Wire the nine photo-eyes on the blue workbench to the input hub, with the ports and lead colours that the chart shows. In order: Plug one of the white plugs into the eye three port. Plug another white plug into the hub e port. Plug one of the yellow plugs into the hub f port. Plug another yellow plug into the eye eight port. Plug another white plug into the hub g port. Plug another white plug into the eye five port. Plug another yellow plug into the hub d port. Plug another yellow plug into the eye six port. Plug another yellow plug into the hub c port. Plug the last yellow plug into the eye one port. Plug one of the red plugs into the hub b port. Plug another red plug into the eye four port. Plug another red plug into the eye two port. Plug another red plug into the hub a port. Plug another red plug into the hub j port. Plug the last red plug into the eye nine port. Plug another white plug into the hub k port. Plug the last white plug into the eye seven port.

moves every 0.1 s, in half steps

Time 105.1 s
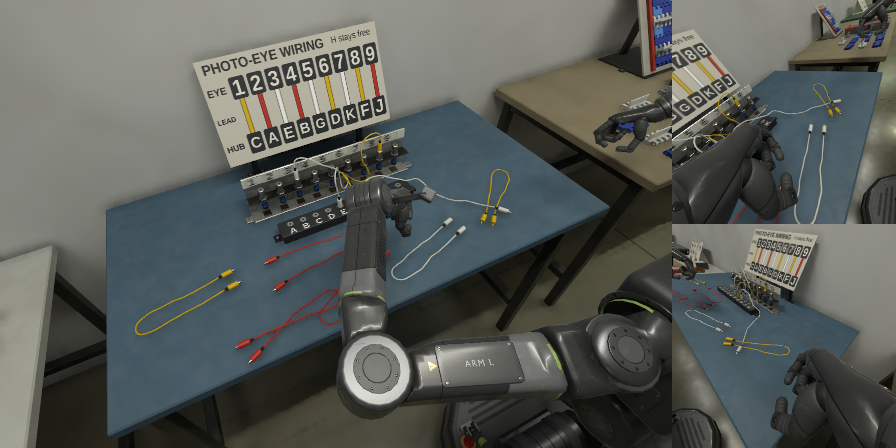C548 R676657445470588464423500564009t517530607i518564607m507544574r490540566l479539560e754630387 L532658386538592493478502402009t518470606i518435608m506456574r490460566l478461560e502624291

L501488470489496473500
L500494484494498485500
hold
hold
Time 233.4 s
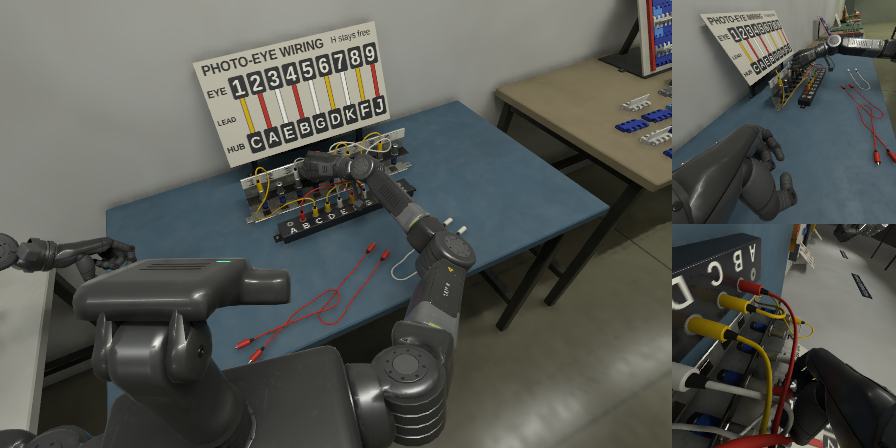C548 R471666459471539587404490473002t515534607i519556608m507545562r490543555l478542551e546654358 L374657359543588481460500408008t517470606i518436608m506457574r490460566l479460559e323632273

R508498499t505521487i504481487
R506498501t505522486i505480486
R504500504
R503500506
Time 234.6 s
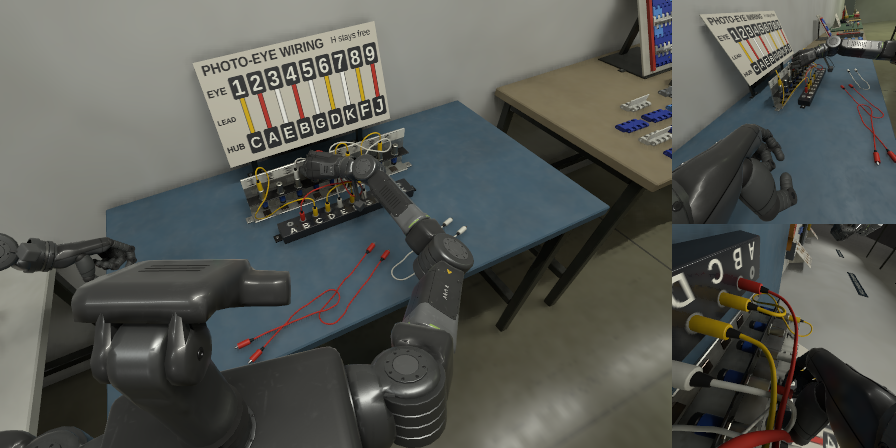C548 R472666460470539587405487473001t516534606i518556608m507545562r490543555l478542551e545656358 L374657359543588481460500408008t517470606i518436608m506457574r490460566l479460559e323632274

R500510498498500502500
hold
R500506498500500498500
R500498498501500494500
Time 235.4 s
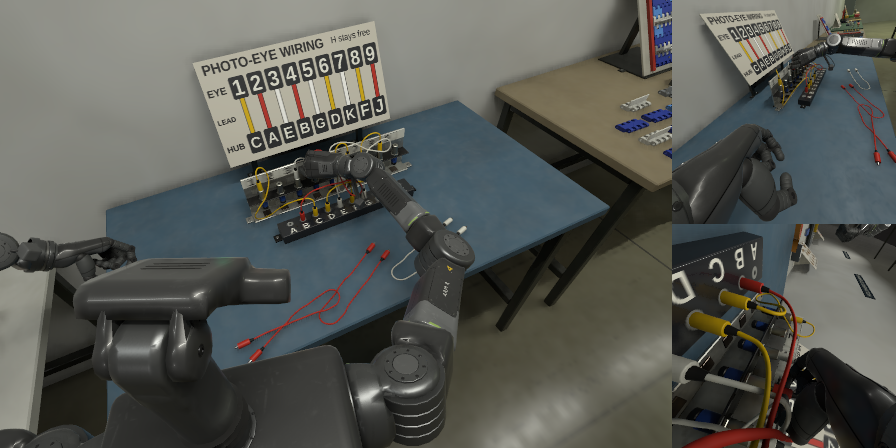C548 R471666460472540587404491473001t517534607i518556608m507545562r490543555l478542551e545653359 L374657360543588481460500408008t517470606i518436608m506457574r490460566l479460559e323632273

R500480496t503516491
R502484498t502512494i502489494
Rt502511494
hold
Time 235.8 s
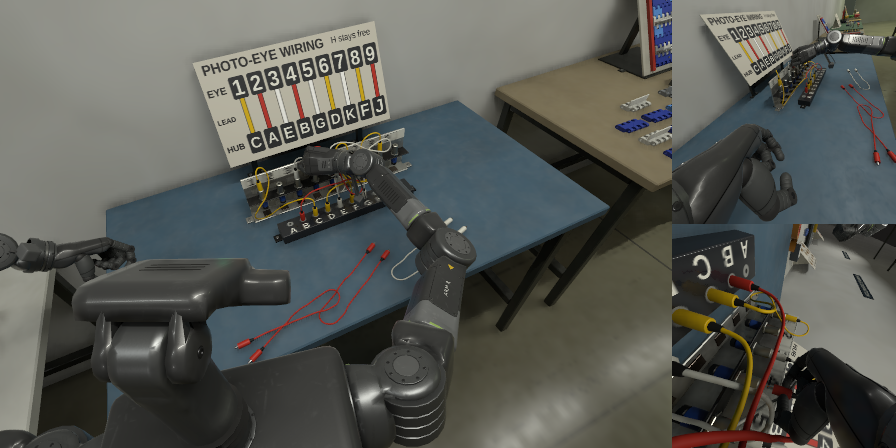C548 R471662459472539588404492473002t517534607i518556608m507545562r490543555l478542551e546652359 L374657359543588481460500408008t517470606i518436608m506457574r490460566l479460559e323632273

hold
R502506498
R500512496
R500516496
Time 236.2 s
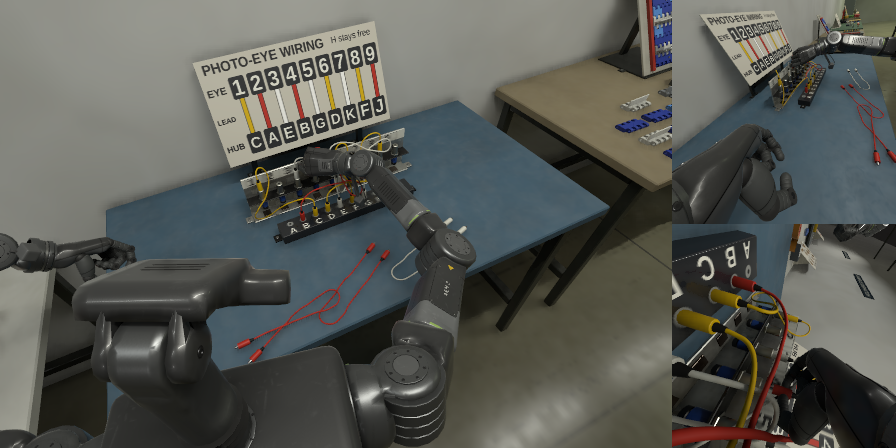C548 R471663459472539588404491473002t517534607i519556608m507545562r490543555l478542551e546653359 L374657359543588481460500408008t517470606i518436608m506457574r490460566l479460559e323632273

R500512498502500500500
R502510498500500502500
R502510500500500504500
R502510500497500506500t502512493i502488493
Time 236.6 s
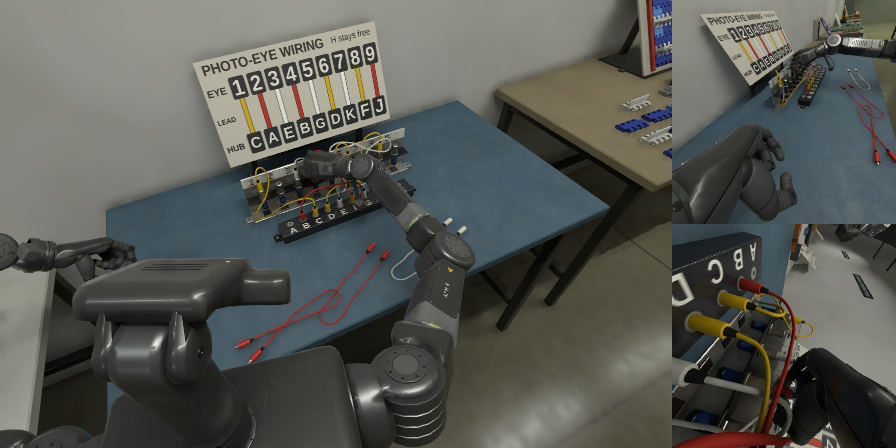C548 R471665459472539588404490473002t516534607i519556608m507545562r490543555l478542551e545655358 L374657359543588481460500408008t517470606i518436608m506457574r490460566l479460559e323632273

R502510500499500506500t502512494
R502510498t503514493i502486492
Rt503516491i498485490
Rt504518490i499483489
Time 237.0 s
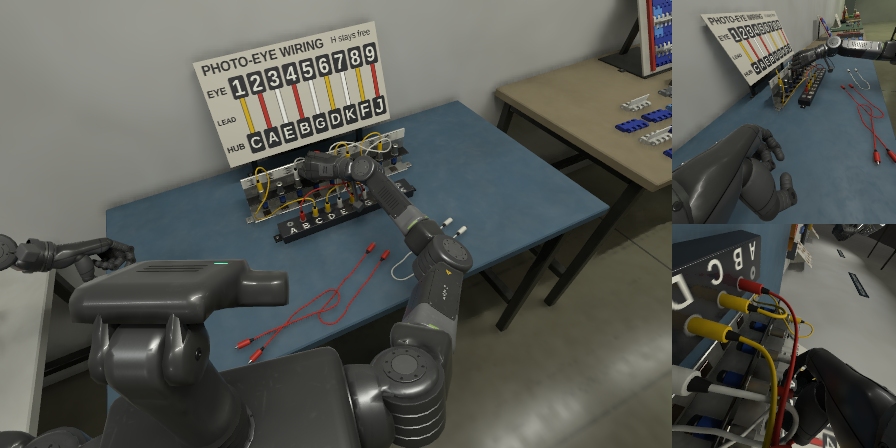C548 R471666459471538588404488473002t514534607i519556608m507545562r490543555l478542551e545656358 L373657359543588481460500408008t517470606i518436608m506457574r490460566l479460559e323632274

Rt505520488i504481487
Rt505522487i504480486
R502502498
R502496498500500496500
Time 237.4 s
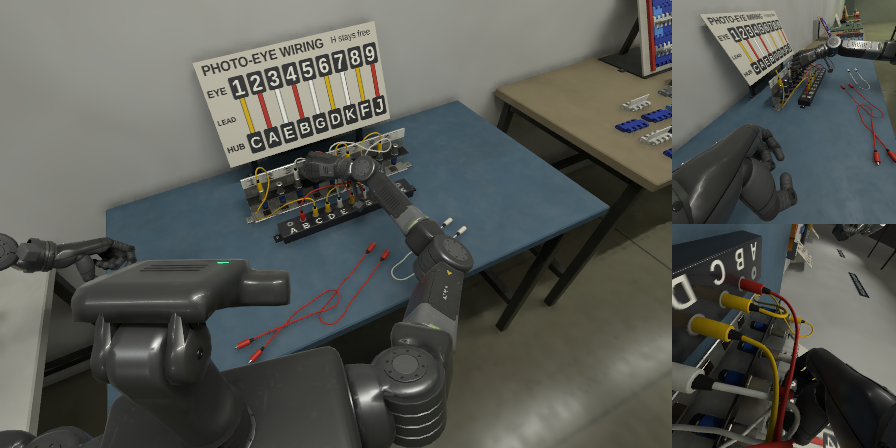C548 R471666459471538588404487473001t514534606i519556609m507545562r490543555l478542551e545656358 L374657359543588481460500408008t517470606i518436608m506457574r490460566l479460559e323632274

R500494500501500494500
R496494504
Rt505518490i504483489
R496496498t504513493i503487492m500501499l500500499
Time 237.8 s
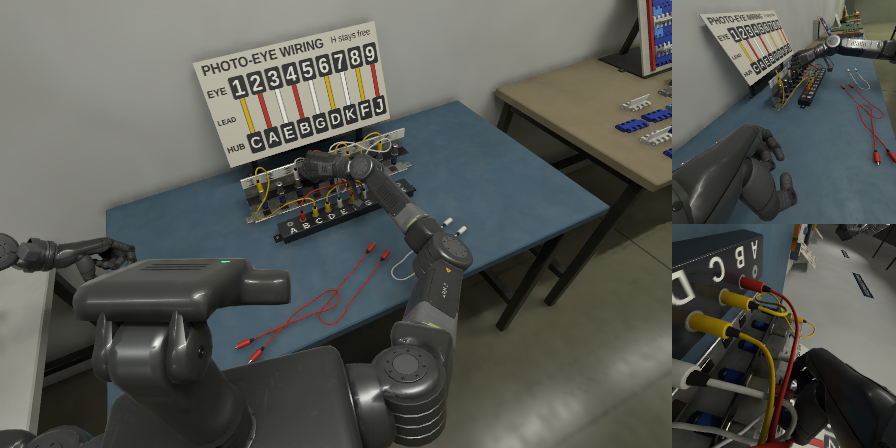C548 R471666460472539588404490473001t515534607i519556608m507545562r490543555l478542551e544655359 L374657359543588481460500408008t517470606i518436608m506457574r490460566l479460559e323632274

R497496494
R499496490t504515492i503486491
R503496488t504517490i503484489m500499501l501499501e512496497
R507496489t505519489i504482488e512496497
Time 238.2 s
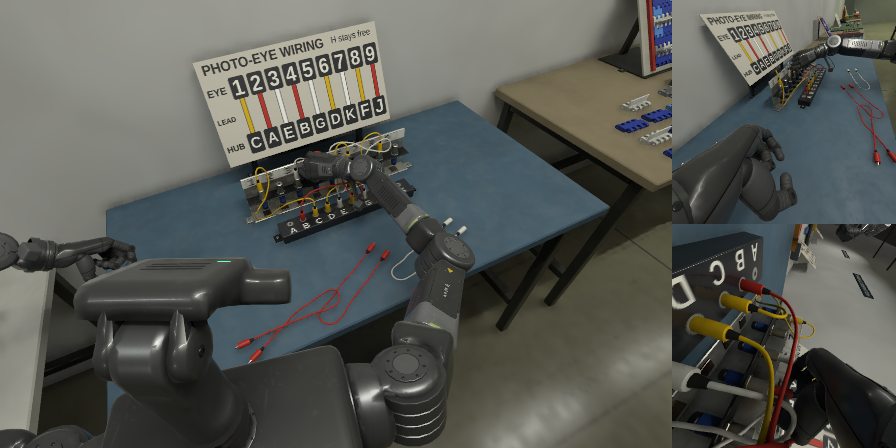C548 R471666459472539588404490474002t515534607i519556608m507546561r490543555l478542550e546655358 L374657359543588481460500408008t517470606i518436608m506457574r490460566l479460559e323632273

R509496493t505521487i504481486r500500501e508498497
R508498497t505522486i504480485e502500498
R508498501
R506500505
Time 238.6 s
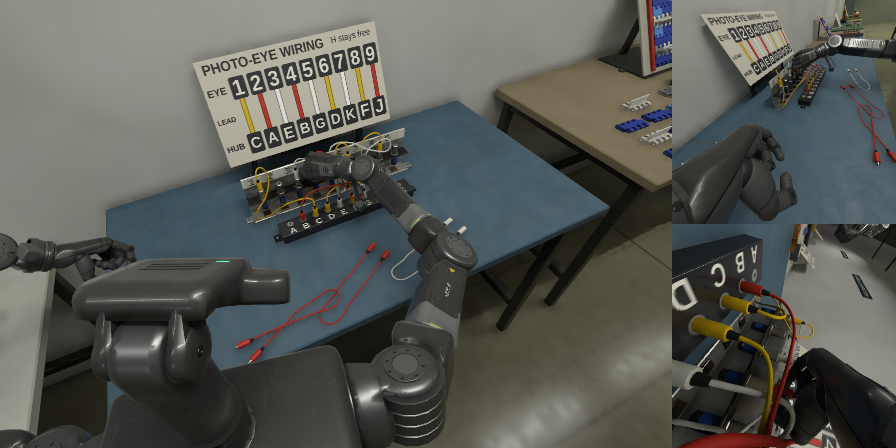C548 R472666459471539588404490473002t515534607i518556609m507545562r490543556l478542551e547655358 L373657359543588481460500408008t517470606i518436608m506457574r490460566l479460559e323632273

R501500508
R499500508
R498500504
R498502498500500502500
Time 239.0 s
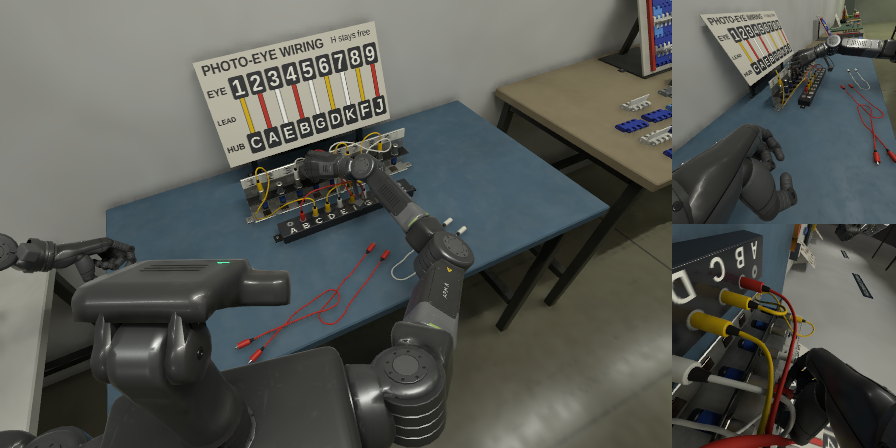C548 R472666460472539588404490473001t516534606i518556609m507545562r490543556l478542551e545654359 L374657359543588481460500408008t517470606i518436608m506457574r490460566l479460559e323632273

R501504494
R500506496500498504500
R500508498500498504500
hold
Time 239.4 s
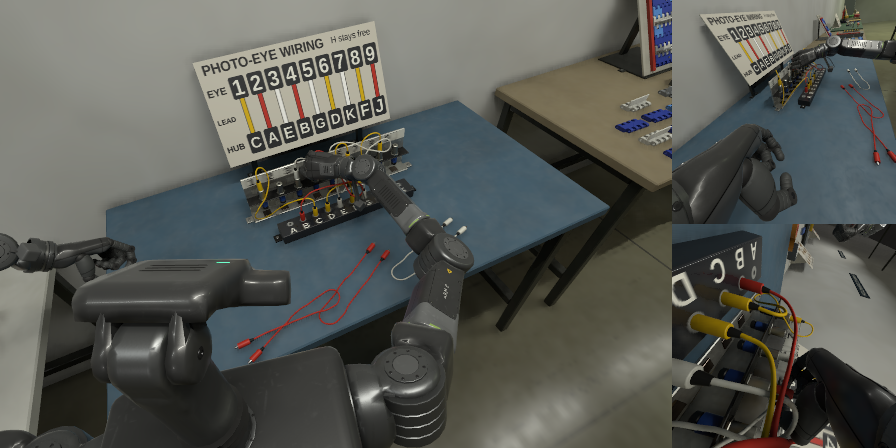C548 R472666460470538588405488473001t515534606i518556608m507545562r490543556l478542551e545656358 L374657359543588481460500408008t517470606i518436608m506457574r490460566l479460559e323632274

hold
hold
R500508498498500502500
R500510498
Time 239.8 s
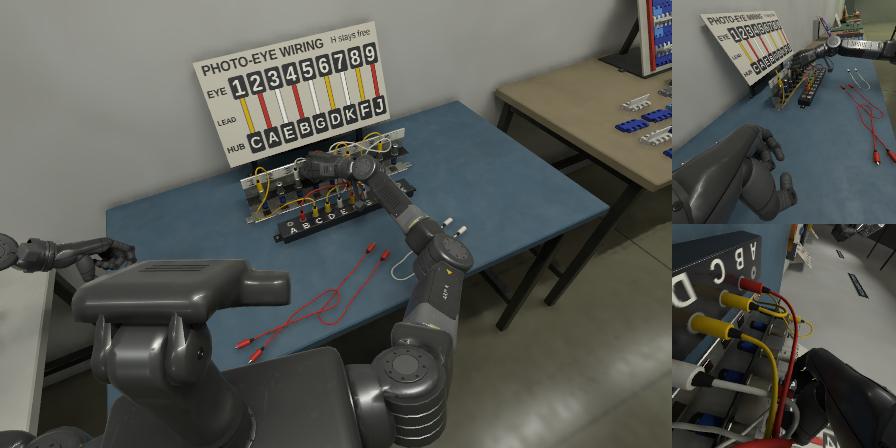C548 R472666460470538587405487473001t515534606i518556609m507545562r490543556l478542551e545656358 L374657359543588481460500408008t517470606i518436608m506457574r490460566l479460559e323632274

R500504498500500500500
R500498496501500494500
R500490496503500492500
R498484496503500492500
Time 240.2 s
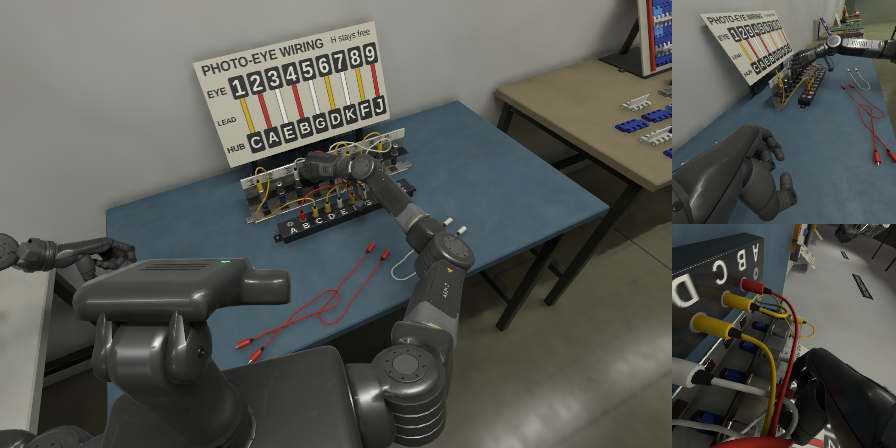C548 R471666459471539588404491473001t515534607i518556609m507545562r490543556l478542551e545655358 L374657360543588481460500408008t517470606i518436608m506457574r490460566l479460559e323632274

R500478496t504518490i504483489r500500499
R500476496t503514493i503486492m500501499l500501499
R502484498t503511495i502489494
R502486500
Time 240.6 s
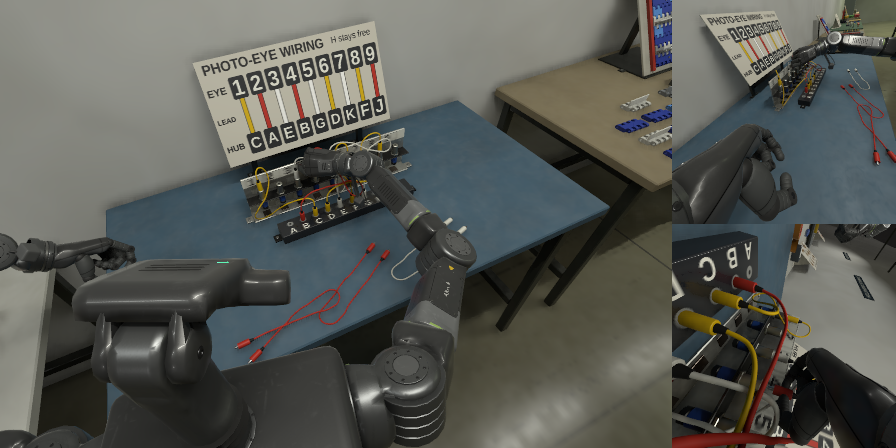C548 R471663459472539588404492473002t516534607i518556609m507546562r490543555l478542550e546653359 L374657359543588481460500408008t517470606i518436608m506457574r490460566l479460559e323632273

R502490500m500500501
R502494498l500499501
hold
hold
hold
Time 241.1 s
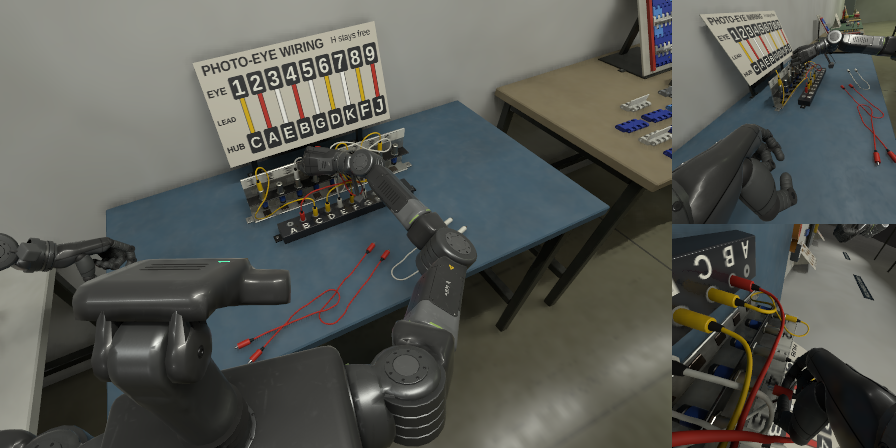C548 R471662459472539588404492473002t516534607i519556609m507546563r490543555l477542551e546652359 L374657359543588481460500408008t517470606i518436608m506457574r490460566l479460559e323632273

R500506498498500500500
R500514498498500498500
R500518498
R502514498500500500500
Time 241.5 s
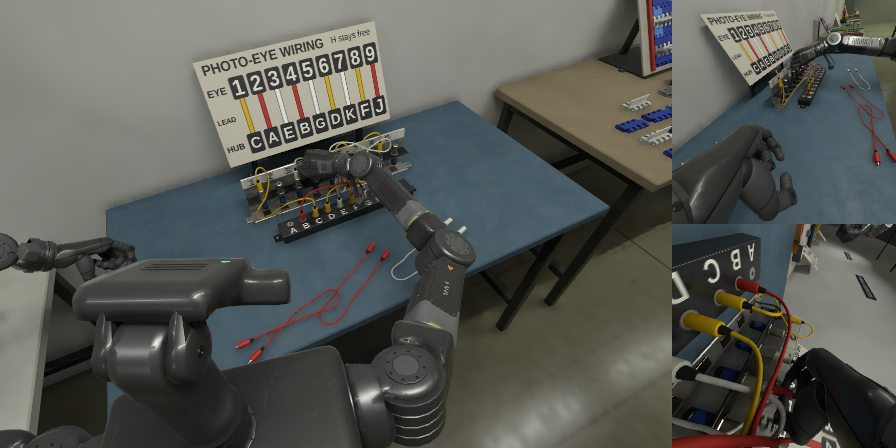C548 R471665459472540588404493473002t516534607i519556609m507546563r490543555l477542551e546653359 L374657359543588481460500408008t517470606i518436608m506457574r490460566l479460559e323632273

R502510498498500504500
R502510498497500506500
R502510498497500506500
R500510500499500506500t503514493i503487492l501500500
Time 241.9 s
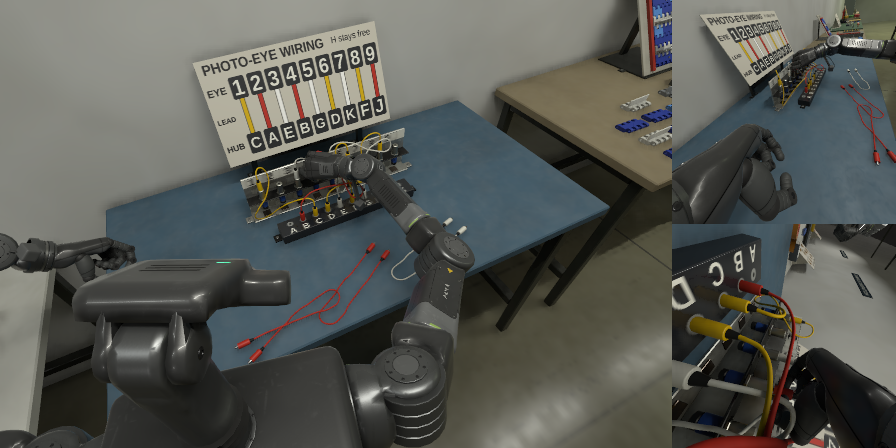C548 R472666459471540587404489473002t515534607i518556609m507546563r490543555l477542551e545655358 L374657359543588481460500408008t517470606i518436608m506457574r490460566l479460559e323632273

R500510500t504516492i503485491
Rt504518490i504484489
Rt505520489i504482488
Rt505521487i505480486
Rt505522486i505480485
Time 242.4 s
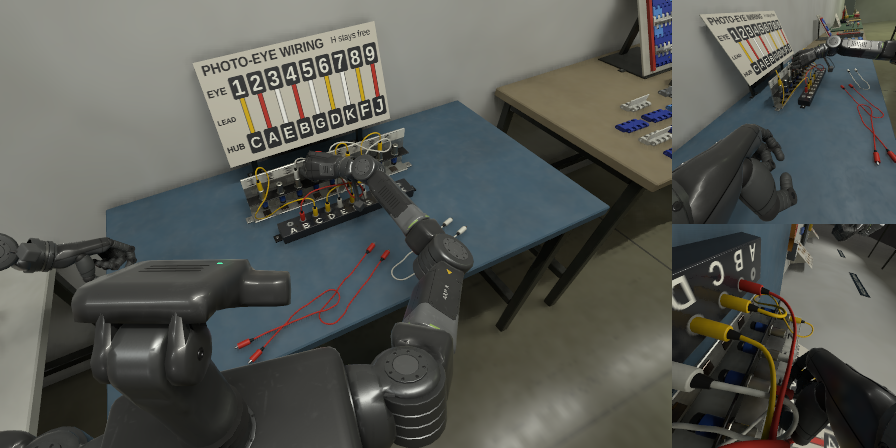C548 R471666459471539587404488473002t515534607i518556609m507546563r490543555l478542551e545656358 L374657359543588481460500408008t517470606i518436608m506457574r490460566l479460559e323632274

R500504498500500498500
R500498498501500494500
R498496500
R494496503e493488507
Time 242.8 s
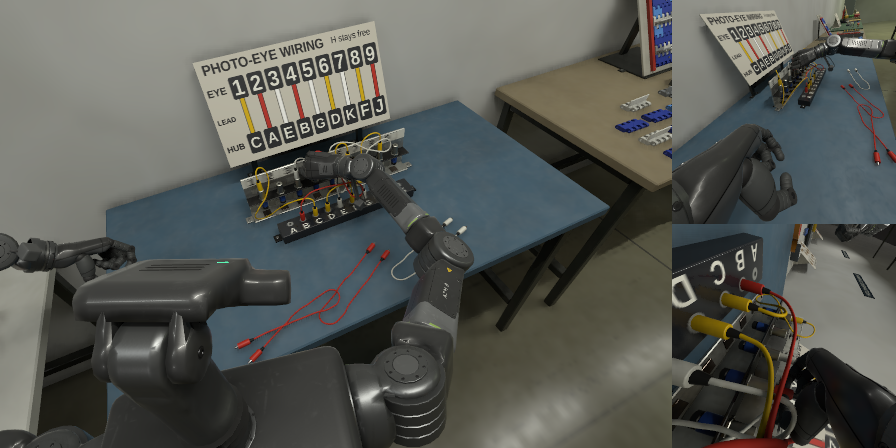C548 R471666460472540587404490473002t515534607i518556609m507546563r490543555l478542551e545655358 L374657359543588481460500408008t517470606i518436608m506457574r490460566l479460559e323632274

R492498503t504518490i504483489
R492498497
R497498492t505520488i504481487
R499498488t506522486i505480485
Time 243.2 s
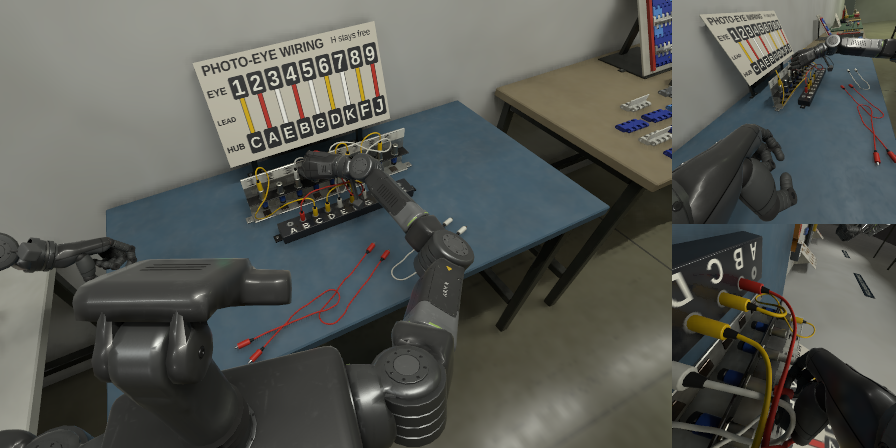C548 R471666460472540587404491473002t515534607i519556609m507546563r490543555l478542551e545654359 L374657359543588481460500408008t517470606i518436608m506457574r490460566l479460559e323632274

R503498488
R508500487t506522486
R509498491
R511498495
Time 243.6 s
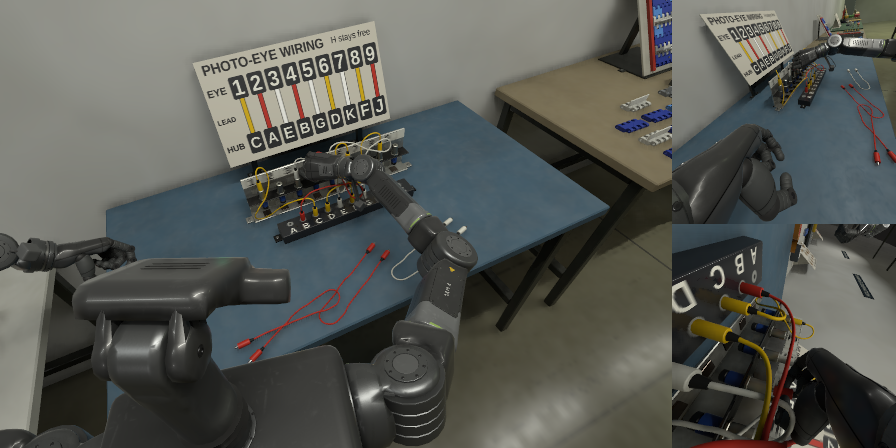C548 R472666458472540587404491473002t515534607i518556609m507546563r490543555l478542551e547654358 L374657359543588481460500408008t517470606i518436608m506457574r490460566l479460559e323631273

R508500501
R506500505
R501500508
R499500510
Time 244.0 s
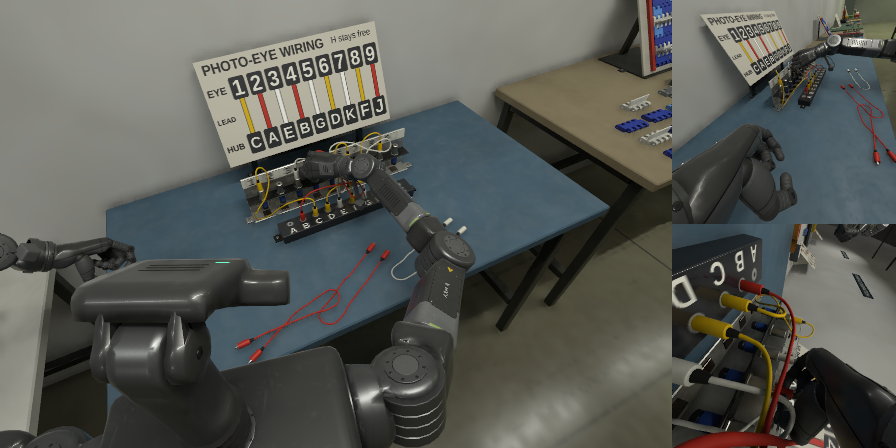C548 R472666459471540587404490473002t516534607i518556609m507546563r490543555l478542551e546654358 L374657359543588481460500408008t517470606i518436608m506457574r490460566l479460559e323631273

R497500506
R498502498
R501504492500500502500
R501508494500500504500
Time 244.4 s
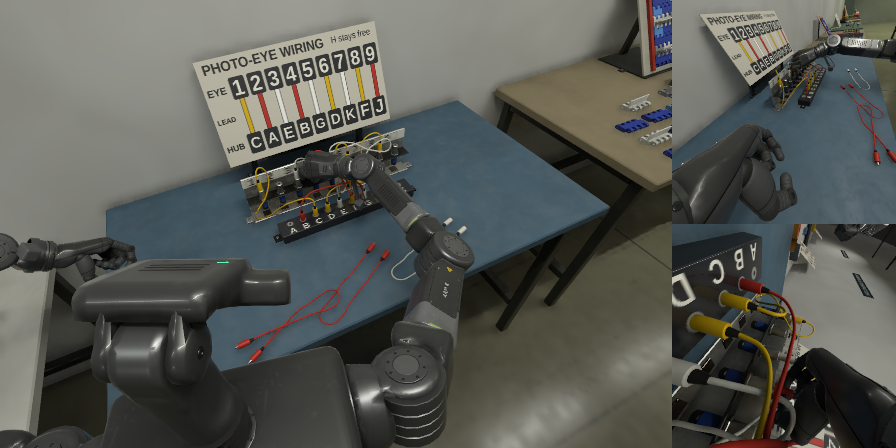C548 R471666460472540587404490473002t516534607i518556609m507546563r490543555l478542551e545654358 L374657359543588481460500408008t517470606i518436608m506457574r490460566l479460559e323632274

R500510496
R500508498
R500506498498500502500
R500506498
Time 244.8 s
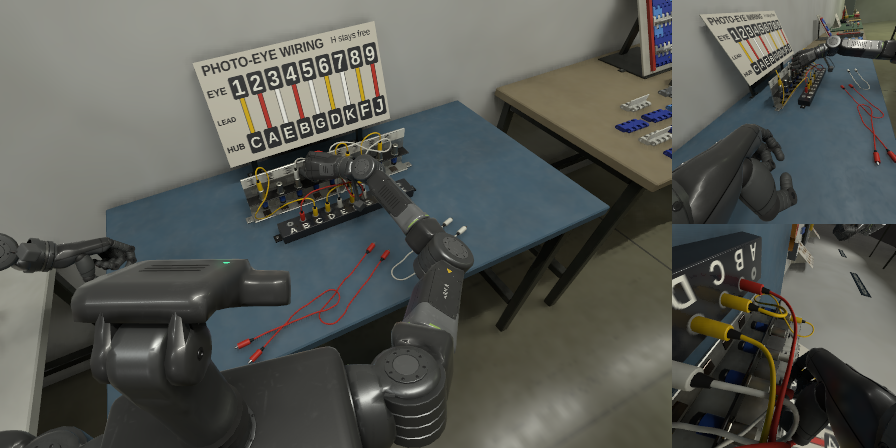C548 R471666460471539587404488473002t515534607i518556609m507546563r490543555l478542551e545655358 L374657359543588481460500408008t517470606i518436608m506457574r490460566l479460559e323632274

hold
hold
R500508498
R500510498500498502500
R500504496500498498500
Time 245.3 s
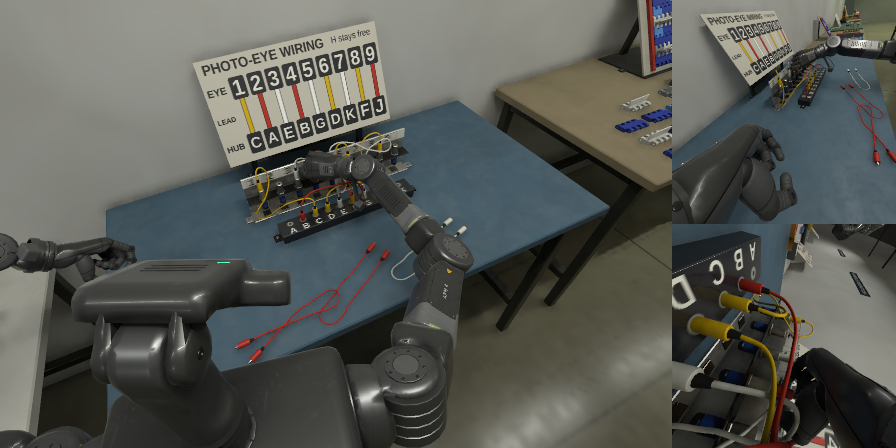C548 R471666460471539587404488474002t515534606i518556609m507546563r490543555l478542551e545656358 L374657359543588481460500408008t517470606i518436608m506457574r490460566l479460559e323632274

R500498496501500494500
R498492496501500492500
R498486496503500494500
R500480496502500496500t505520488i505481487
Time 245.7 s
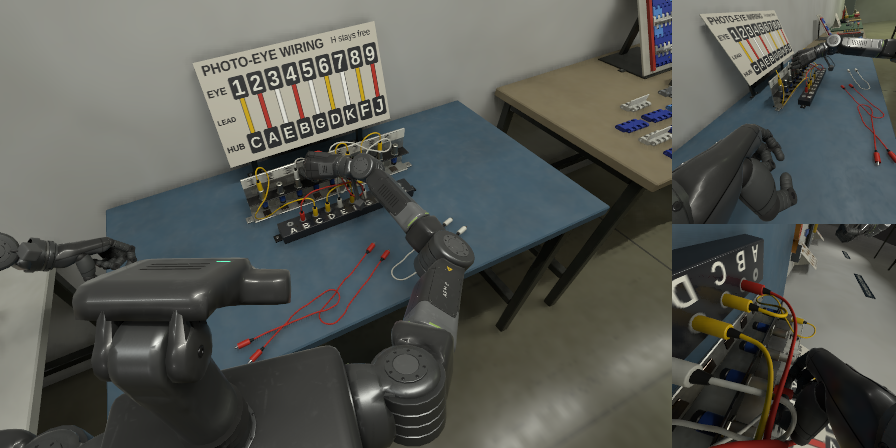C548 R471666459472540587404491473002t515534607i518556609m507546563r490543555l478542551e545654359 L374657360543588481460500408008t517470606i518436608m506457574r490460566l479460559e323632274

R500476496t504517490i504484489
R500480496t504519489i504482488
R502484498t503515492i503485491m500500499
Rt502511495i502489494
